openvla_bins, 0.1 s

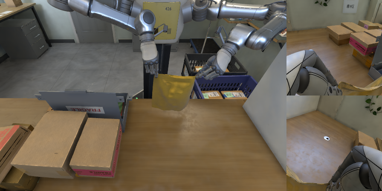R 59 -100 691, 18 71 68, -1 69 -72, 0, tips 17 43 136, 18 57 136, 7 49 68, -11 47 60. L 255 -91 678, -58 46 67, 21 -72 67, 0, tips 18 -45 135, 18 -57 136, 7 -48 68, -11 -46 60. Base. Camera 682, -1 -72 -69

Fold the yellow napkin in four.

130 128 128 128 128 128 0 128 128 128 128 128 128 128 128 128 128 128 128 130 129 127 124 135 121 0 128 128 128 128 128 128 128 128 128 128 128 128 128 128 128
